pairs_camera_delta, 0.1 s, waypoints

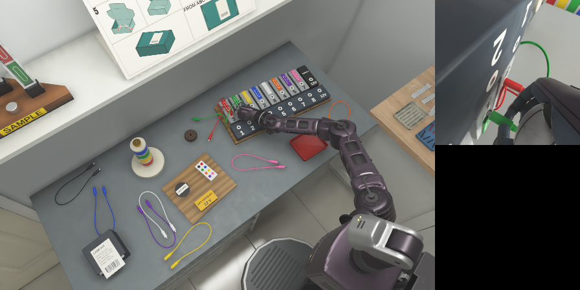R 104 -173 1390, -18 -67 72, -98 19 -7, 1, tips 16 29 90, 16 46 92, 6 38 52, -8 36 47, -18 35 43. Base. Camera 1261, -2 -42 -91

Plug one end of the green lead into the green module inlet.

position x=+2 y=+3 z=+6 rotation rx=-0.4 ry=+0.4 rz=-0.1 grip=-1 thumb thumb_x=+4 thumb_y=+24 thumb_z=-17 index index_x=+6 index_y=-21 index_z=-18 middle middle_x=+0 middle_y=+0 middle_z=+0 ring ring_x=+0 ring_y=+0 ring_z=+0 little little_x=+0 little_y=+0 little_z=+0 | base forward=+0 left=+0 turn_left=+0.0
